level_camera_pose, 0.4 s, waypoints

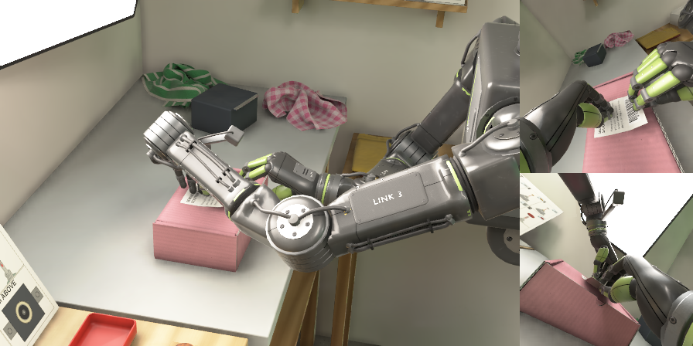R -7 759 1299, -81 52 25, -52 -85 7, 0, tips 15 41 124, 21 53 125, 4 53 125, -12 48 121, -27 51 109. L -73 767 1318, 19 97 15, -2 15 -99, 0, tips 14 -45 124, 20 -52 126, 4 -51 124, -12 -49 120, -27 -53 109. Base. Camera 856, 1 48 87, 100 -3 0
R498690575419552525448415507000t500500500i500500500m500500500r500500500l500500500 L482692580519597515498515401000t500500500i500500500m500500500r500500500l500500500 B500500500

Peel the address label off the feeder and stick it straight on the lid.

R498689575419553525447415507013t500490500i500508501m499509500r499514501l500512500 L482694579520597514499514401000t503487495i499510496m500502500r500498501l500499500
